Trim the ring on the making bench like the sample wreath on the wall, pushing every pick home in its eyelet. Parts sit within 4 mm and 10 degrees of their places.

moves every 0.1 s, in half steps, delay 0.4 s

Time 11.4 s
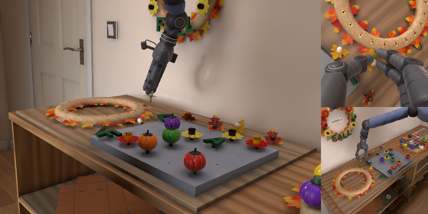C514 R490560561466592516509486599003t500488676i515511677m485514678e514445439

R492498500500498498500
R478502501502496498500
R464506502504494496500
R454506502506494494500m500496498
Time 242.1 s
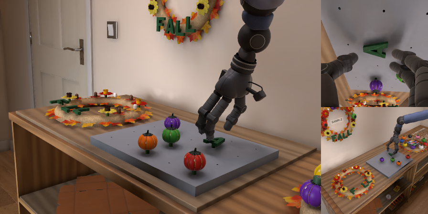C514 R540570478476594525426499433070t500453677i515546678m485545678e544454353

hold
hold
hold
hold
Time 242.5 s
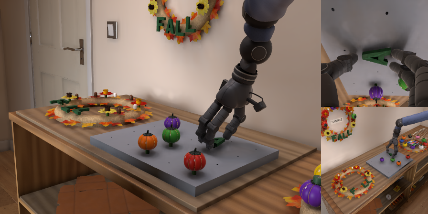C514 R541576478473594523427496432070t500453677i515546678m485545678e545456356

Rt500505500i500495500m500495500
hold
Rt500505500m500495500
Rt500505500i500495500m500495500
Ri500495500
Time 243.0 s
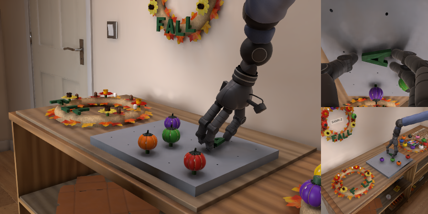C514 R541577478473593523427496432070t500453677i515546678m485545678e545456357

Ri500495500
Rt500502499i500498499
Rt500505498i500496499m500496499
Rt500505499
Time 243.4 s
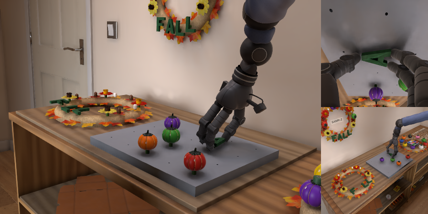C514 R541577478473593523427496432059t500459677i515542678m485539678e545456357

Rt500505499i500495499m500495499
R498492500
R496482500i500495500
R496470500i500496500e500488498
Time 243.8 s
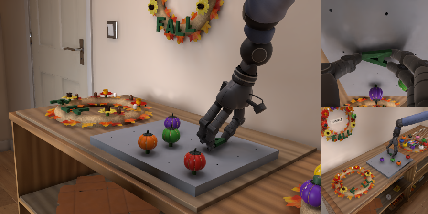C514 R541577478473593523427496432055t500462676i515541678m485538678e545456357

R498460498
R492452502
R481452511
R459452526
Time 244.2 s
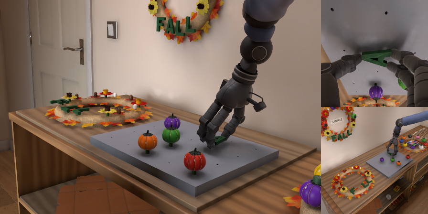C514 R540575478473593523427496432054t500462676i515540678m485538678e545456356

R432456541
R411460554e502484546
R395464563e503482558
R389470567500500498500e501488570
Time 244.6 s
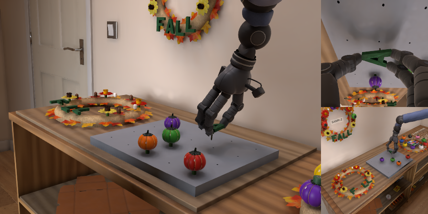C514 R538566479474593524427496432054t500462676i515540678m485538678e545453355

R389476569e502492574
R385482570e498494582
R387486570502500500500e494494584
R389488569e492496586
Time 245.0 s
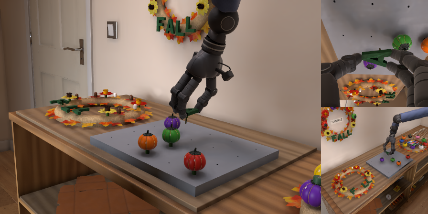C514 R519558491474594523427496432054t500462676i515540678m485538678e545450364

R385488570e487498597
R385492570502498500500e483498599
R385492570e477500603
R385496568e475504601
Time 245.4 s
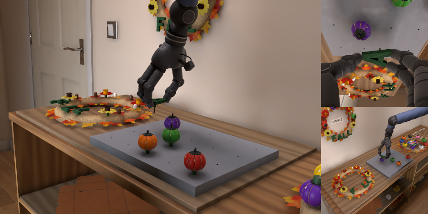C514 R495555506475594524426497432054t500462676i515540678m485538678e544447382

R387498568502500500500e465504608
R387500568502500498500e461506608
R387500570e457506606
R387504570e451510607
